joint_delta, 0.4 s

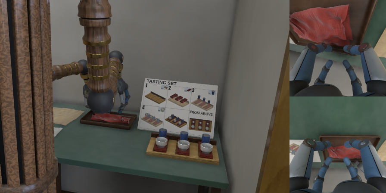R joints 9 8 -17 102 1 -101 -37, 622 -188 118, 14 0 -99, 70 71 10, 66, tips 0 -43 179, 43 0 179, 0 42 179, -42 0 178. L joints -25 27 11 63 7 -69 -32, 785 -44 56, 29 -29 -91, -65 65 -41, 60, tips 0 40 179, 40 0 179, 0 -40 179, -40 0 179. Torso joints 560. Base. Camera -776 -558 617, 95 14 -28, 17 -98 6

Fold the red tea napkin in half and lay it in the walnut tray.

R500500500500500500500501t500500500i499500500m500500500r500500500 L502504499473502524495501i500500500m500500500r500500500 B500500500
